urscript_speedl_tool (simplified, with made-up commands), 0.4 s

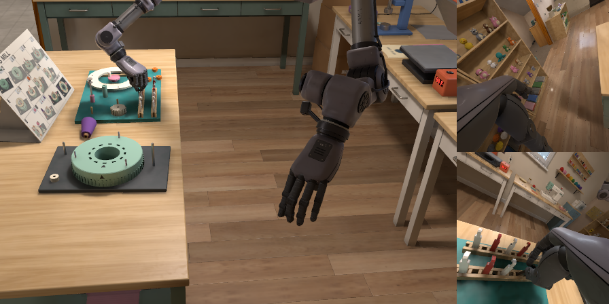R -320 852 1732, 6 100 0, 94 -6 -32, 0, tips 16 37 122, 21 52 123, 5 44 73, -11 40 65, -27 38 58. L 166 620 779, 0 100 0, 61 0 79, 96, tips 15 12 123, 26 -105 124, 5 -106 125, -16 -106 122, -40 -102 103. Base. Camera 947, 2 55 84, 100 -3 0

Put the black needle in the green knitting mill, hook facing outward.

right: speedl(in_tool([-0.002, -0.001, 0.040, 0.00, 0.00, 0.00]), a=5)
right: rq_move(234)
right: set_thumb([-0.001, -0.015, 0.005])
right: set_index([0.001, 0.019, 0.006])
right: set_middle([0.000, 0.000, 0.006])
right: set_ring([0.000, -0.001, 0.004])
right: set_little([0.000, -0.001, 0.003])
left: speedl(in_tool([0.000, 0.000, 0.000, 0.00, 0.00, 0.00]), a=5)
left: rq_move(0)
left: set_thumb([0.000, 0.000, 0.000])
left: set_index([0.000, 0.000, 0.000])
left: set_middle([0.000, 0.000, 0.000])
left: set_ring([0.000, 0.000, 0.000])
left: set_little([0.000, 0.000, 0.000])
set_base([0.000, 0.000, 0.000])
